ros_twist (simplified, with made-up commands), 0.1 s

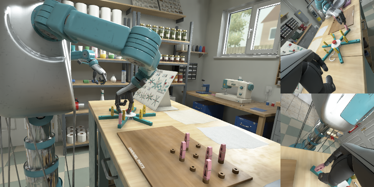R 323 -222 86, 2 -2 -100, -60 80 -3, 13, tips 15 27 124, 15 67 125, 7 43 74. L 377 164 153, 0 0 -100, -50 87 0, 6, tips 17 -31 107, 18 -62 108, 6 -44 74. Base. Camera -95 -855 316, 62 76 -19, 78 -62 5

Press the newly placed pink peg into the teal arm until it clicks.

right_twist: {linear: {x: 0.000, y: -0.135, z: 0.078}, angular: {x: 0.00, y: -0.02, z: -0.97}}
right_gripper: {position: 0.015}
right_thumb: {thumb_x: 0.000, thumb_y: 0.000, thumb_z: 0.000}
right_index: {index_x: 0.000, index_y: 0.000, index_z: 0.000}
right_middle: {middle_x: 0.000, middle_y: 0.000, middle_z: 0.000}
left_twist: {linear: {x: 0.000, y: 0.000, z: 0.000}, angular: {x: 0.00, y: 0.00, z: 0.00}}
left_gripper: {position: 0.007}
left_thumb: {thumb_x: 0.000, thumb_y: 0.000, thumb_z: 0.000}
left_index: {index_x: 0.000, index_y: 0.000, index_z: 0.000}
left_middle: {middle_x: 0.000, middle_y: 0.000, middle_z: 0.000}
cmd_vel: {linear: {x: 0.000, y: 0.000}, angular: {z: 0.00}}
